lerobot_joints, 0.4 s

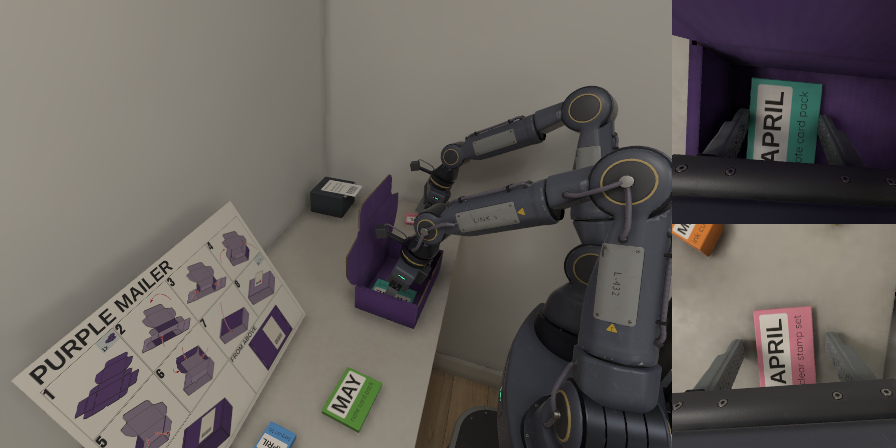R joints 17 19 0 98 -12 40 -29, 505 -349 17, 33 9 -94, 28 -96 0, 84. L joints -76 48 -58 105 19 38 16, 459 9 21, 34 1 -94, 3 -100 0, 72. Torso joints 351. Base. Camera 261 641 628, 40 -74 -54, -88 -48 0
{"right_j1.pos": 17.2, "right_j2.pos": 19.1, "right_j3.pos": 0.2, "right_j4.pos": 98.4, "right_j5.pos": -11.8, "right_j6.pos": 40.3, "right_j7.pos": -29.1, "right_grip.pos": 77, "left_j1.pos": -76.0, "left_j2.pos": 47.9, "left_j3.pos": -58.1, "left_j4.pos": 105.1, "left_j5.pos": 18.7, "left_j6.pos": 37.8, "left_j7.pos": 15.6, "left_grip.pos": 65, "t1.pos": 351.5, "forward.pos": 0.0, "left.pos": 0.0, "turn_left.pos": 0.0}

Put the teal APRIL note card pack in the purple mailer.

{"right_j1.pos": 17.3, "right_j2.pos": 19.1, "right_j3.pos": 0.2, "right_j4.pos": 98.4, "right_j5.pos": -11.8, "right_j6.pos": 40.3, "right_j7.pos": -29.1, "right_grip.pos": 73, "left_j1.pos": -75.9, "left_j2.pos": 47.9, "left_j3.pos": -58.0, "left_j4.pos": 105.0, "left_j5.pos": 18.7, "left_j6.pos": 37.8, "left_j7.pos": 15.6, "left_grip.pos": 79, "t1.pos": 351.5, "forward.pos": 0.0, "left.pos": 0.0, "turn_left.pos": 0.0}
